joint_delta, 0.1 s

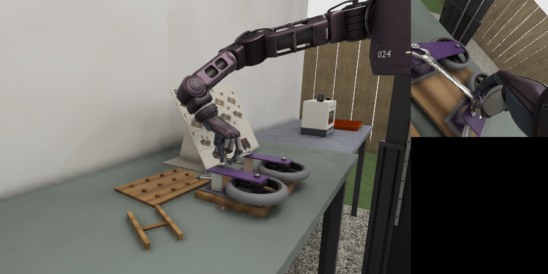R joints 76 34 -108 57 132 -77 -120, 481 -176 97, -2 2 -100, -64 77 3, 12, tips 11 26 104, 20 51 105, 4 51 105, -9 36 47, -18 35 42. Torso joints 777. Base. Camera 836 448 307, -41 -89 -21, -91 42 1

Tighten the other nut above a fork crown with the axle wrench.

R498504503495504503506488t502517494i499492497m500493497r500500500l500500500 B500500500
